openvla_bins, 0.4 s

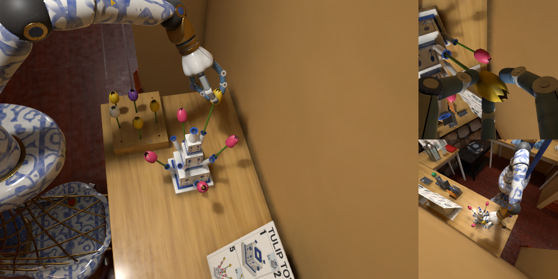R 15 -129 919, 43 73 53, 80 -4 -60, 31, tips 0 -22 146, 21 12 147, -22 13 147. Base. Camera 1794, 9 -51 -86

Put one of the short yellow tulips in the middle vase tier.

123 144 146 121 124 129 29 128 128 128 128 128 128 128 128 128 128 128 128
